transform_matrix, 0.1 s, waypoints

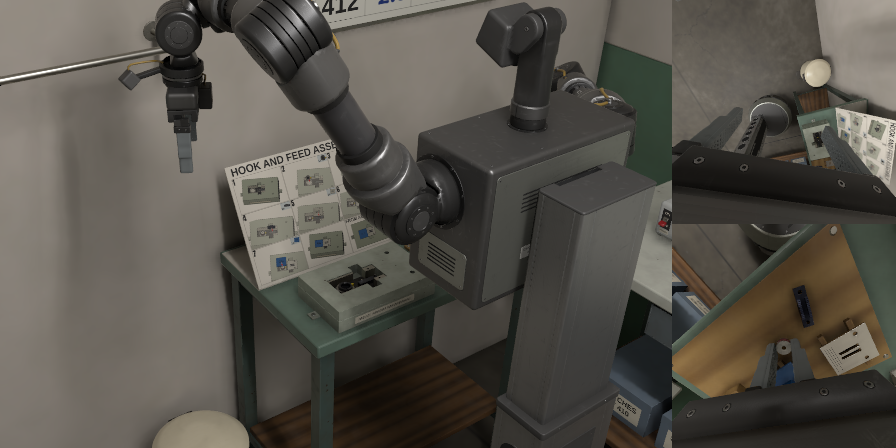R 436 -311 25, 1 0 -100, 40 92 0, 20. L 345 495 548, 0 0 -100, 86 -51 0, 110. Base. Camera -824 1043 1169, 69 -51 -52, -58 -81 2
right matrix: -0.915 0.402 0.005 0.436 0.402 0.915 -0.003 -0.311 -0.006 0.000 -1.000 0.025; gripper: 0.020
left matrix: 0.506 0.862 -0.004 0.345 0.862 -0.506 0.000 0.495 -0.002 -0.003 -1.000 0.548; gripper: 0.110
base: 0.000 0.000 0.000

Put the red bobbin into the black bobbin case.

right matrix: -0.915 0.402 0.005 0.435 0.402 0.915 -0.003 -0.307 -0.006 0.000 -1.000 0.045; gripper: 0.017
left matrix: 0.506 0.862 -0.004 0.344 0.862 -0.506 0.000 0.495 -0.002 -0.003 -1.000 0.547
base: 0.000 0.000 0.001
